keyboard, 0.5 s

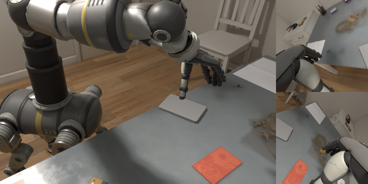R 143 314 474, 13 98 -12, 81 -3 59, 81, tips 13 -10 103, 18 89 104, 3 90 105, -11 90 102, -24 88 86. L 118 278 875, 0 100 0, -99 0 15, 81, tips 13 10 103, 18 -89 104, 3 -89 105, -11 -90 102, -24 -88 86. Camera 559, 0 57 82, 100 0 0

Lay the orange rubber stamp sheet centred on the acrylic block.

R> f56 j1 L> d1 f55 s1 j1
